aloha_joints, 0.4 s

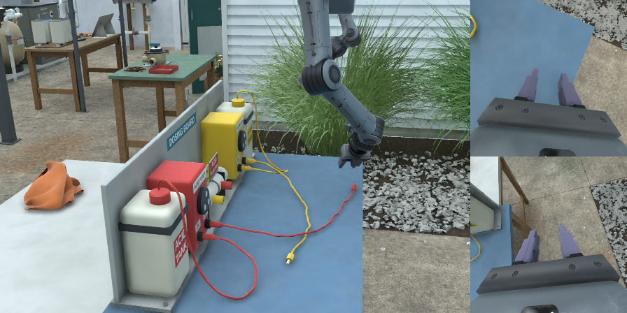R joints -18 83 -94 115 71 -14 -119, 128 -445 277, 71 -2 -70, -4 -100 0, 40. L joints -6 28 -123 70 50 -4 -163, -96 56 74, 25 -67 -70, -95 -31 -5, 40. Torso joints 785. Base. Camera -106 1947 810, 21 -91 -35, -98 -22 -2
[-0.101, 0.482, -2.147, 1.217, 0.869, -0.067, -2.842, 0.43, -0.307, 1.446, -1.645, 2.008, 1.245, -0.237, -2.069, 0.43, 0.785, 0.000, 0.000, 0.000]

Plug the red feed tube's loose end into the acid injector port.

[0.095, 0.640, -2.344, 1.334, 0.715, 0.044, -2.910, 0.43, -0.306, 1.445, -1.644, 2.005, 1.245, -0.238, -2.068, 0.43, 0.786, 0.000, 0.000, 0.000]
